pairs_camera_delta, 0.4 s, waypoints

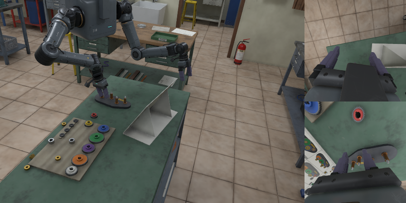R -323 -42 1683, 16 80 58, -81 -23 53, 44. L 245 -178 1813, 19 92 34, -61 39 -69, 94. Base. Camera 1031, 8 -84 -54

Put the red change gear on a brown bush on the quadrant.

R: position x=-58 y=+20 z=-60 rotation rx=-2.5 ry=+5.7 rz=+20.4 | L: position x=+0 y=+0 z=+0 | base forward=+0 left=+0 turn_left=+0.0
